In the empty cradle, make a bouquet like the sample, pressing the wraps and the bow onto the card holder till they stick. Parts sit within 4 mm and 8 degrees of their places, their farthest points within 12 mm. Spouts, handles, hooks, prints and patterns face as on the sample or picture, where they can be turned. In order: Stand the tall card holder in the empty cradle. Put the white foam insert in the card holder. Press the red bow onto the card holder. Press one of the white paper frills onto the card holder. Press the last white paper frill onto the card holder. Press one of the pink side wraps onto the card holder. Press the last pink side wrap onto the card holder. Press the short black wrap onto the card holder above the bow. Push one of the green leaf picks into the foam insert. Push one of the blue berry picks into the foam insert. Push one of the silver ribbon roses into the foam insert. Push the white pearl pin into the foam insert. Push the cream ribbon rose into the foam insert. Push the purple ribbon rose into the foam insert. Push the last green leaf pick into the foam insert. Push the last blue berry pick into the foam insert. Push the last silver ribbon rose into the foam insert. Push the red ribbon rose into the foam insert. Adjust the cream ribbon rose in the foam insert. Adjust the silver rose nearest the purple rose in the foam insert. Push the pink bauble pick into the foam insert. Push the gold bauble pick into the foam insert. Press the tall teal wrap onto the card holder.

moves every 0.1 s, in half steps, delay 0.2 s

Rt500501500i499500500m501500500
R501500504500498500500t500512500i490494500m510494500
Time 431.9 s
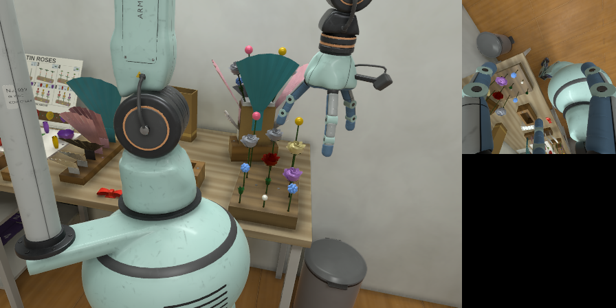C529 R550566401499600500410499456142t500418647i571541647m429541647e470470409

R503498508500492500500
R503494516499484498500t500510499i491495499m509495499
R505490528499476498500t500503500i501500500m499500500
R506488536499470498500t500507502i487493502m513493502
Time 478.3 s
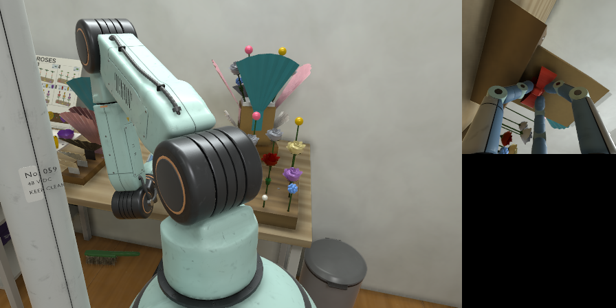C529 R467628471520510598503400510021t500481646i515510646m485510646e444537425

hold
R500500500
R500500498
R500500498
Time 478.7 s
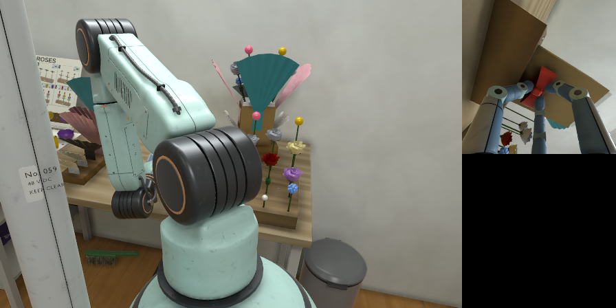C529 R467628471520510598503400510021t500481647i515510646m485510646e444537425

R499502496
R499502496
R499500496
hold
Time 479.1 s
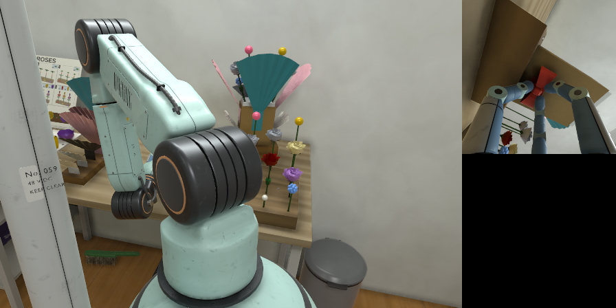C529 R467628471520510598503400510021t500481647i515510646m485510646e444537424

hold
hold
Rt500501500i501500501m499499500
Rt500497500i504501501m496501500
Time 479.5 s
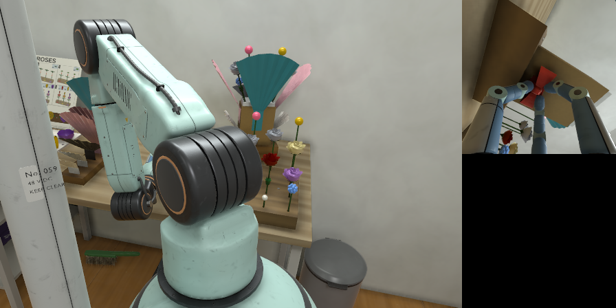C529 R467628470520510598503400510021t500481647i515510646m485510646e443537424

Rt500494500i507503501m493503500
Rt500493500i507503500m493503500
hold
hold
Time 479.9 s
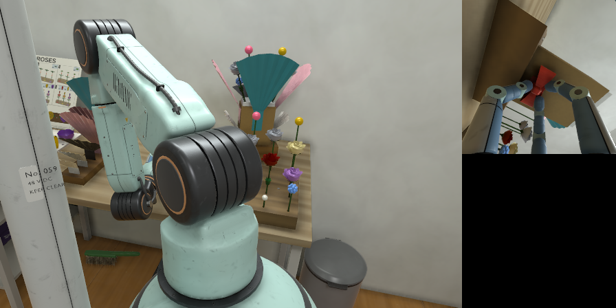C529 R467628470520510598503400510026t500478647i518511647m482511646e443537424

hold
hold
hold
R500500500502500500500
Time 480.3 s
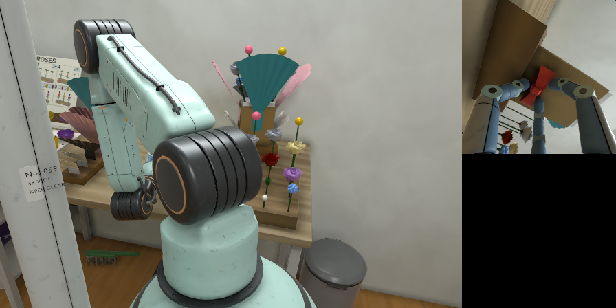C529 R467628470520510598503400510036t500473647i523513646m477513646e443537424

R500500500504500499500
R500500500504500499500
R500498500504500499500
R500498500504500499500
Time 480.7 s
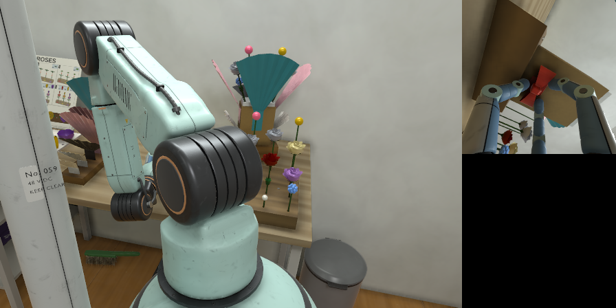C529 R467628470520509598502400509036t500473647i523513646m477513646e443538424

R500500500
R500504500502500500500
hold
hold
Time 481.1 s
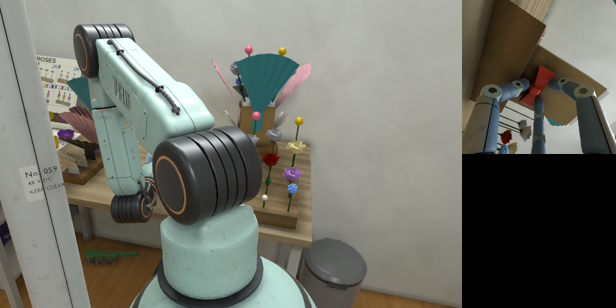C529 R467628470520506598502400506036t500473647i523513646m477513646e443539425

hold
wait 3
R499500494
R497500486
R496500478
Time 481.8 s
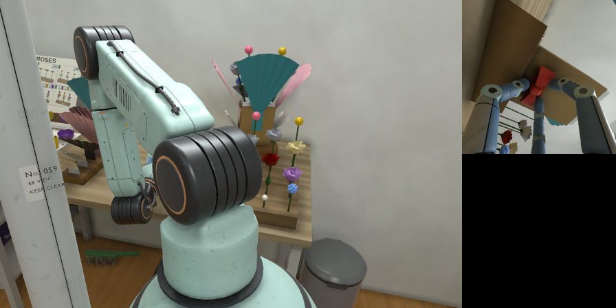C529 R467628470520505598502400505036t500473647i523513646m477513646e443540425

R494498473
R495498476
R495500487
hold
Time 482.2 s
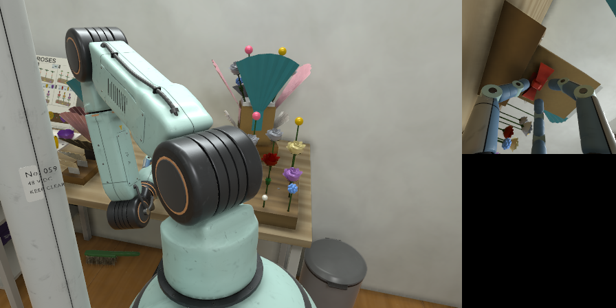C529 R466628465520506598502400505036t500473647i523513646m477513646e440541423

hold
R502500500
hold
R498500500t500505500i496498500m504498500
R488498500496500501500
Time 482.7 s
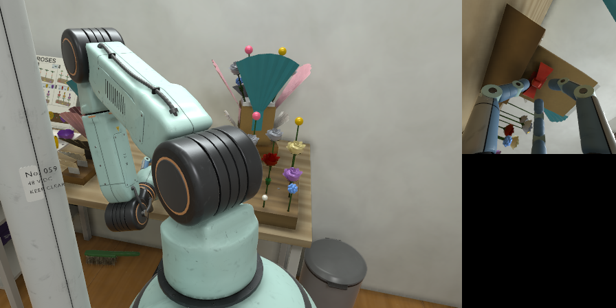C529 R465628464520505598502400505036t500473647i523513646m477513646e438541422

R473496497492498502500t500505500i496498500m504498500
R450494494484496503500t500502499i499499499
R427492492475496507500t500505498i494496498m506497498
R409492492469494508500t500502499i498499499m502499499
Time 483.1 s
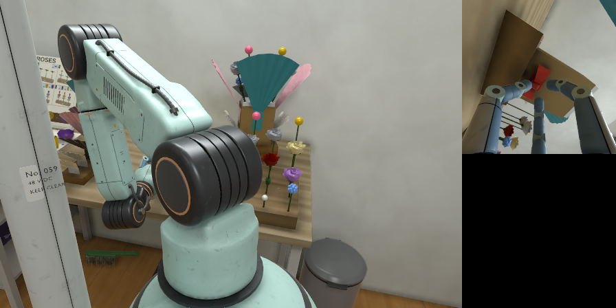C529 R463628464519508598502400508028t500478647i519511646m481511646e437539419

R401494494467492511500t500505498i494496498m506496497
R397494496468492515500t500508497i491495495m509494495
R400492498470492514500t500509497i490494495m510494495
R398488498470490514500t500497502i502501502m498502502
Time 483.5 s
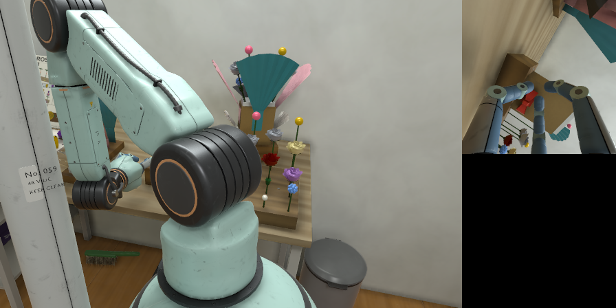C529 R444627462514530595507405529020t500482645i516509645m485509645e435522408

R399486496472488514500t500492504i508505505m492505505
R398482492473486516500
R404480489473484516500m495503502
R410478488474482513500t500499500
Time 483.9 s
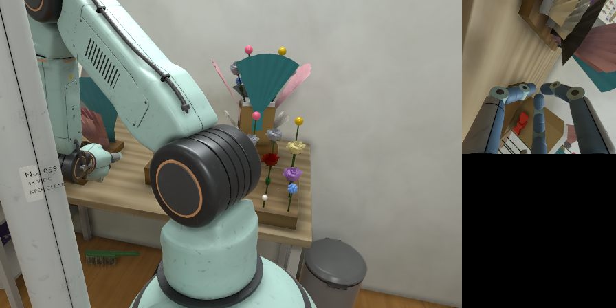C529 R421625461503550587514414549014t500484645i512507644m488507644e437509399

R416482488476484513500
R433490493482486510500
R453498501487488507500
R471504508
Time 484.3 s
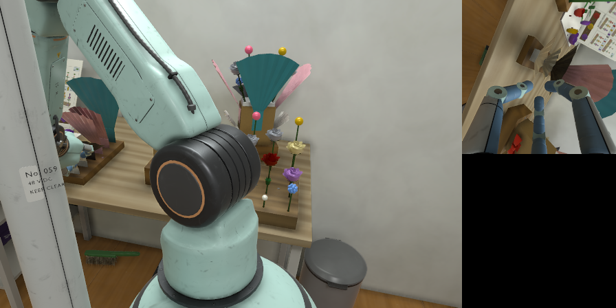C529 R400622458488565575516427566023t500480647i517510646m483510646e441502394

R484508509496496503500
R491508508
R497504505
hold
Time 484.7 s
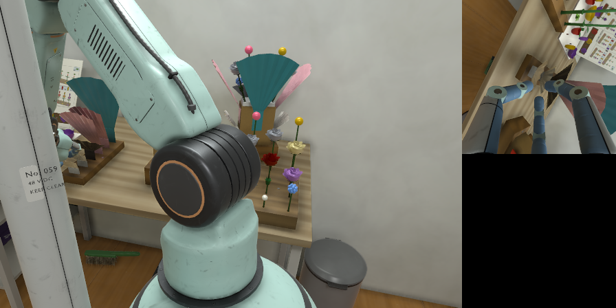C529 R392622459481569570514432572023t500480646i517510646m483510646e441503395

hold
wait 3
R498510509
R495518517498500500500
R491528528
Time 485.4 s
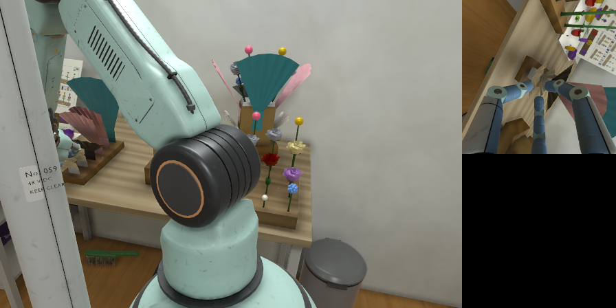C529 R392623459481569570514432572023t500480646i517510646m483510646e441503396

R489534535
R489530529
R493518516
R497508507
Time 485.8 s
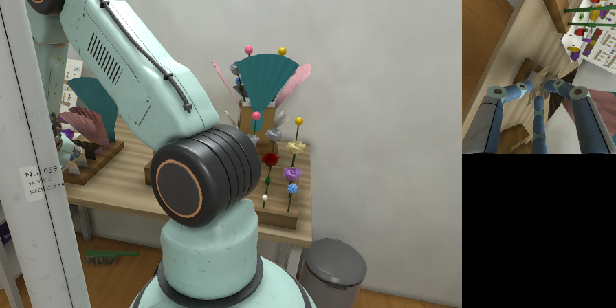C529 R390629465481570569514433572023t500480646i517510646m483510646e438509400

hold
hold
hold
Rt500505500i496498500m504498500
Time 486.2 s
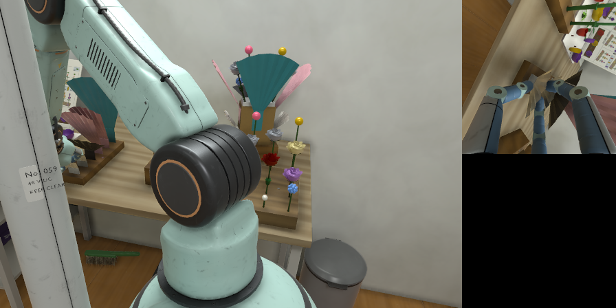C529 R389631467481570569514432572023t500480646i517510646m483510646e437511401

hold
Rt500505500i496498500m504498500
Rt500505500i496497500m504497500
Rt500505500i496497500m504497500
Rt500505500i496497500m504497500
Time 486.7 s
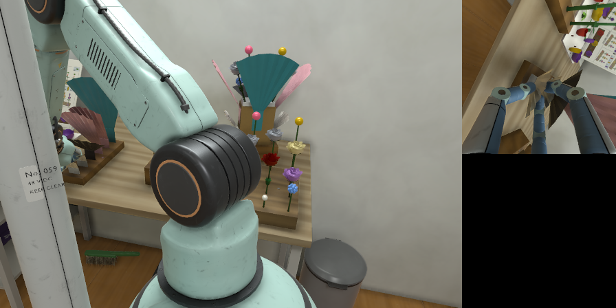C529 R389631467481570569514432572015t500485647i514508646m486508646e437511401

Rt500505500i496498500m504498500
Rt500501500i495497500m505498500
Ri495497500m501500500
Rt500499499i495496499
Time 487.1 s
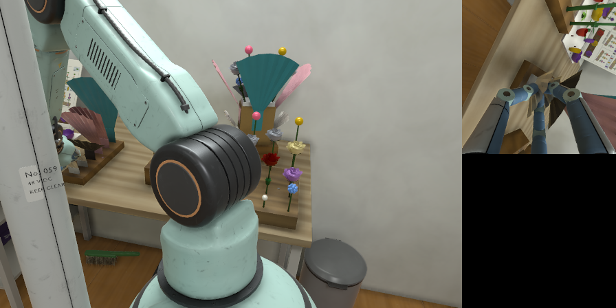C529 R389631467481570569514432572005t500490647i509506647m490506647e437511401

Rt500515493i484490489m515490490
Rt500527484i471483474m529482475
Rt500534475i464479460m536479462
hold
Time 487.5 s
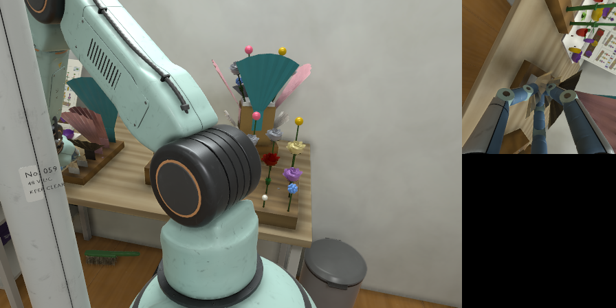C529 R389631467481570569514432572000t500491647i505504647m494504646e437511401

Ri465478461m535479463
hold
hold
R500492500
R500484500
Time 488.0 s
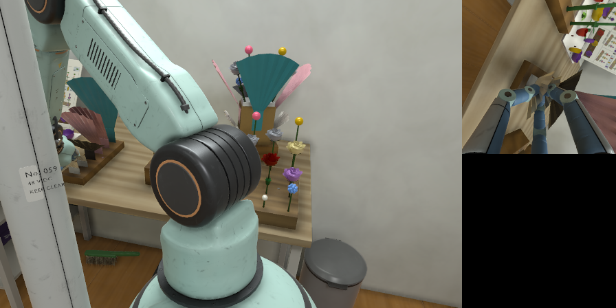C529 R389631467481570569514432572000t500493646i504504646m495504645e437511401

R500474498
R498468498498500502500
R485468497494498509500
R472476493491498516500
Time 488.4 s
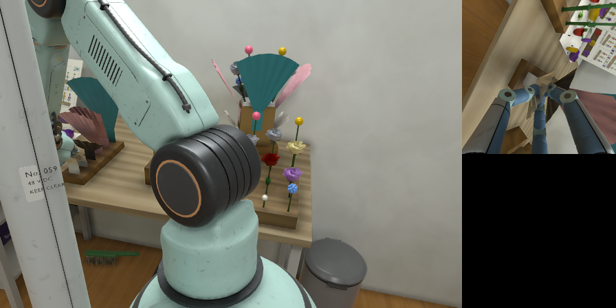C529 R389627467481570569515433572000t500493646i504504646m495504645e439509400

R459482490484496522500
R452486483479494527500
R454488477475494526500
R460492473470496522500
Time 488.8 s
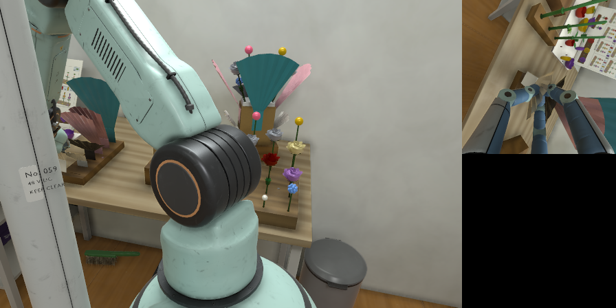C529 R382622465470573562521442579000t500493646i504504646m495504645e442505399

R467496470467498519500
R479500467466500515500
R494502469465502507500
R504504469463504499500
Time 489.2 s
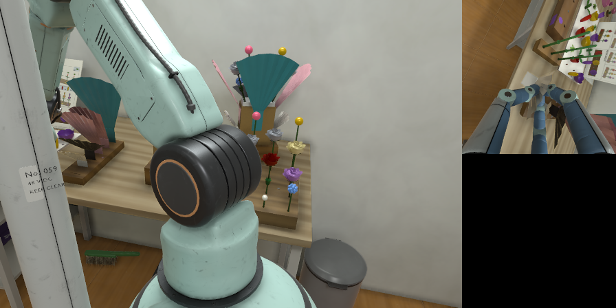C529 R374621459458578546527462589000t500493646i504504646m495504645e444503399

R517506474464510493500
R533506483469514486500
R547506492473518479500
R553506498477520476500
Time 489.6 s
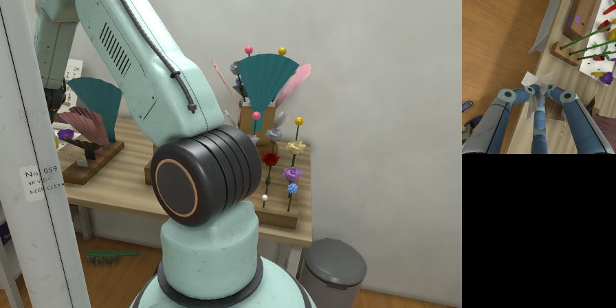C529 R377622451460589524532489594000t500493646i504504646m495504645e446502400

R558504507485524475500
R562500516491526473500
R564496522496526472500
R563492528501526473500
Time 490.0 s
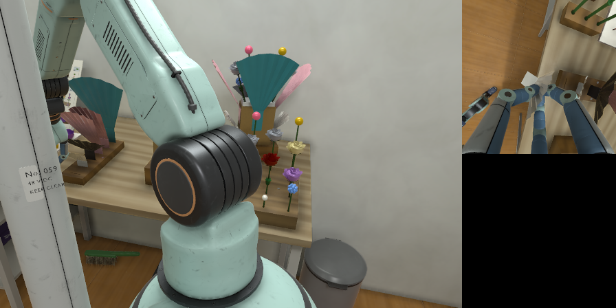C529 R389623451480597516546495588000t500493646i504504646m495504645e448501402

R562488532503526473500
R562484534507528474500
R561482539511528475500
R559480541514528477500
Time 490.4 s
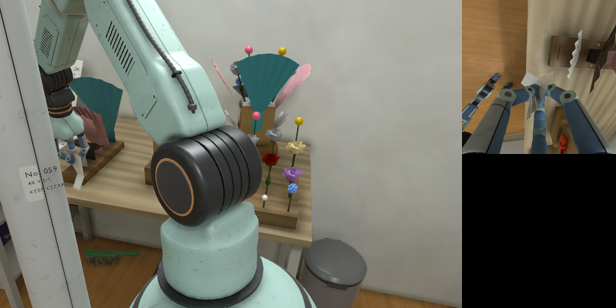C529 R404621458503598518561484578000t500493646i504504646m495504645e449501403

R555478542516526478500
R552474545518526478500
R550472545520526480500
R546470546523526481500
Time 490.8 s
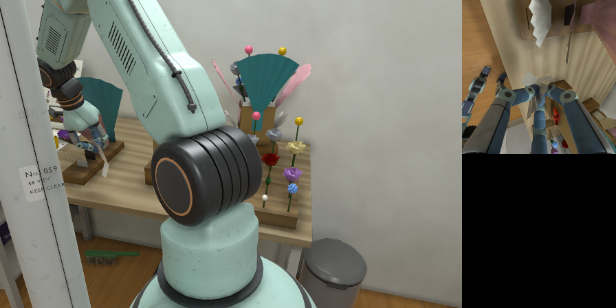C529 R418616467524594526571465561000t500493646i504504646m495504645e450501404

R544470546525524483500
R542470549525524483500
R541470549525524485500
R537472550526524487500
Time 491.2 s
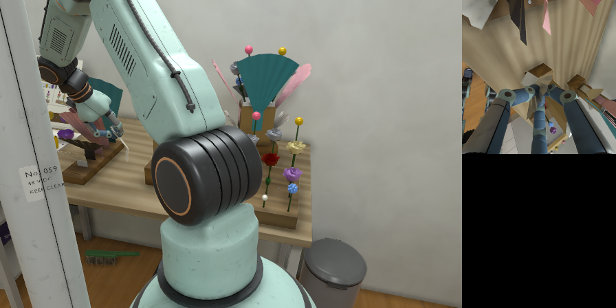C529 R428609478542584535575447539000t500493646i504504646m495504645e450503406

R530482549524524487500
R523494544520524490500
R513510534513526493500
R506524521505528497500
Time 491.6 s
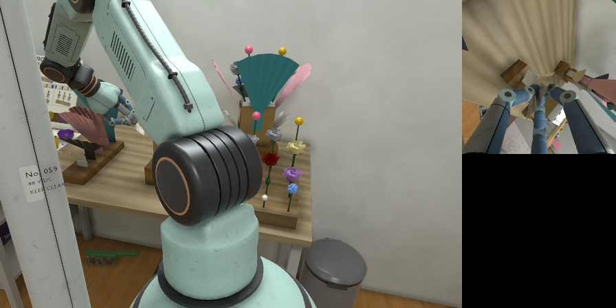C529 R436604489556573539574435515000t500493646i504504646m495504645e449508410

R503528504502530500500
R502526489502532500500
R507522482500526500500
R513518483500518500500
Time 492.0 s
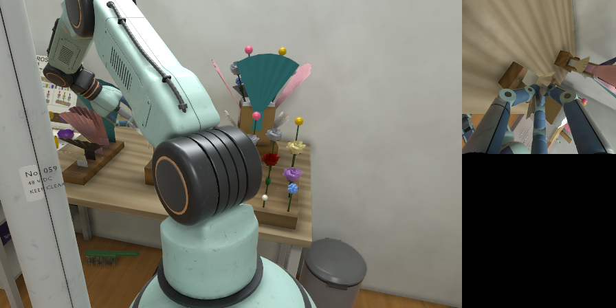C529 R438608492565570531574433498000t500493646i504504646m495504645e446518416

R516514487500512500500
R514512491500508500500
R511508494
R505504497
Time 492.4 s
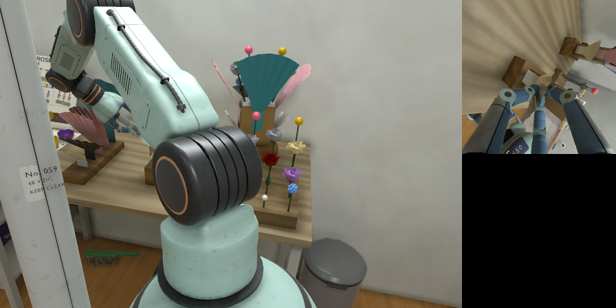C529 R441612488569570520572433485000t500493646i504504646m495504645e445523418

hold
hold
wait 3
R504502499496502499500
R506504499493502497500
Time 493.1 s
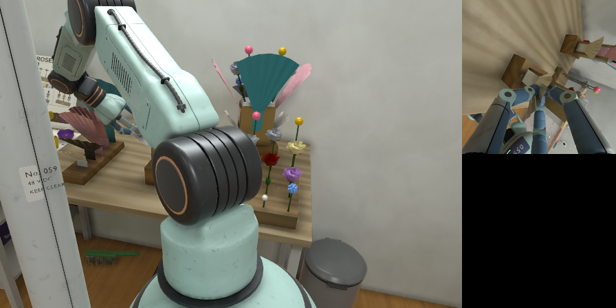C529 R442613487569570520572433485000t500493646i504504646m495504645e445522419

R508506498493502495500
R509508496493502493500
R509506496494502493500
R510500498498500492500
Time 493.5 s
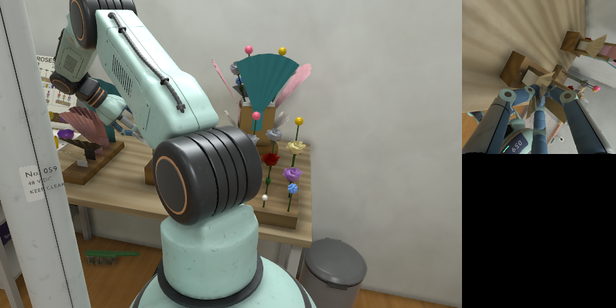C529 R443614487571569516571431486000t500493646i504504646m495504645e445524420

R506500499498500488500
R504500499497500484500
R504502499497500484500
R504502499498500488500
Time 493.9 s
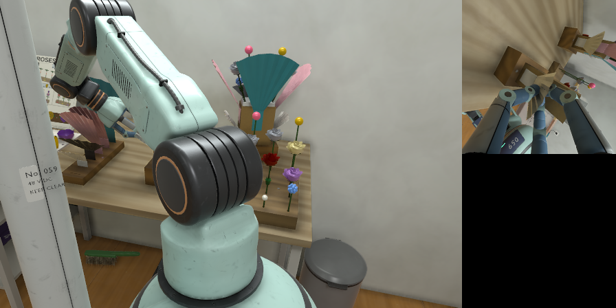C529 R445614486575565513566426488000t500493646i504505646m495504645e445527421

R506500499498500492500
R508500498499500494500
hold
Rt500530477
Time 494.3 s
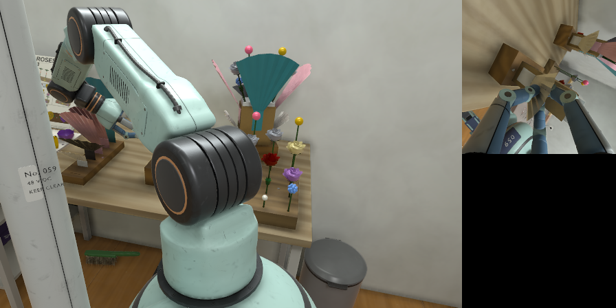C529 R445614486580558513560420489000t500494645i504505646m495504645e443532421

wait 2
R504502499500500502500
R502502500502500508500
R502502500503500516500
R502500500504500522500
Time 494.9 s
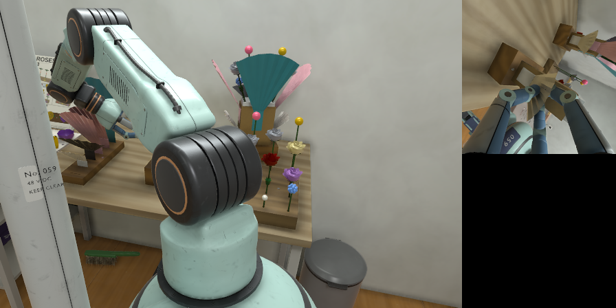C529 R445614486581558513559420489000t500494645i504505646m495504645e443532421

R502498500504500522500
R502498500504500520500
R502498500503500516500
R500500500502500512500
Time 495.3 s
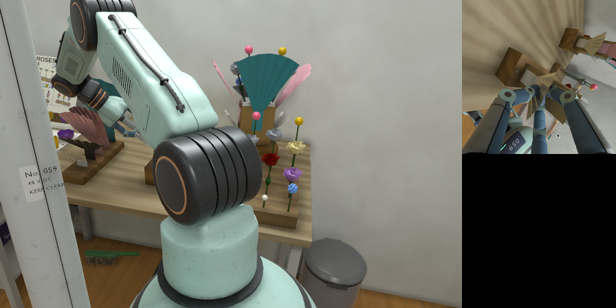C529 R445614486572568515569429487000t500494645i504505646m495504645e446524420

R500500500502500508500
hold
hold
hold
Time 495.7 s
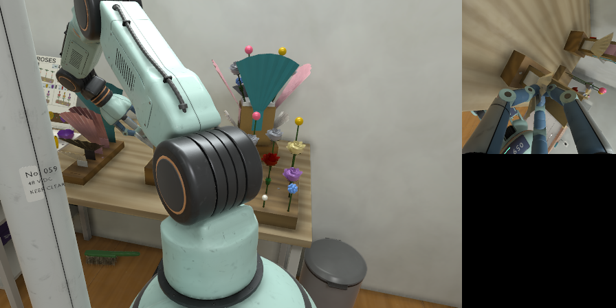C529 R445614486566574516575436486000t500493646i504505646m495505645e448520419

hold
R500500500500500498500t500517490i480487484m520487485
R500500500499500494500t500501500i499500500m501500500
R500500500496500493500t500498500i502501500m498501500
R500500500496500493500t500496500i503502500m497502500
R502500500499500494500t500490499i510505499m492504499
